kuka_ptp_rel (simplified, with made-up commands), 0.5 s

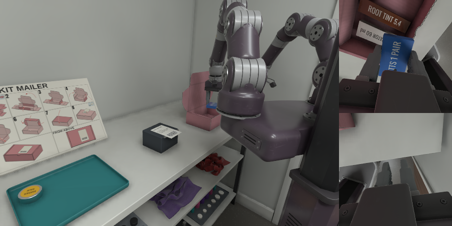R joints 11 29 33 78 9 35 -51, 514 -257 123, 11 7 -99, 54 -84 0, 20. L joints -20 31 23 87 5 35 -26, 472 30 136, 4 -6 -100, -68 -74 2, 50. Torso joints 705. Base. Camera -399 552 423, 90 -28 -34, -29 -96 4

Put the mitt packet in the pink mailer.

R: PTP_REL {A1 -0.05, A2 -0.27, A3 0.10, A4 0.26, A5 -0.01, A6 -0.15, A7 0.04}
L: PTP_REL {A1 -6.76, A2 19.87, A3 -8.08, A4 -22.92, A5 -0.61, A6 9.74, A7 -5.56}
L: GRIP(42.1)
